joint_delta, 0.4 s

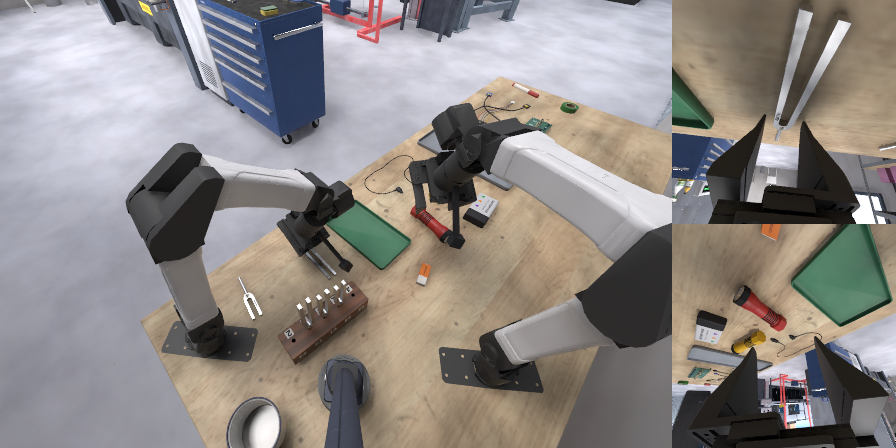R joints 25 -5 103 55 98 10, 357 -181 976, 47 7 -88, -21 98 -4, 75. L joints 44 12 115 53 118 90, 309 120 836, 31 34 -88, -72 69 1, 46. Camera -85 7 1459, 61 6 -79, 9 -100 0

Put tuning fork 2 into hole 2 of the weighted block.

L498502504489500496489
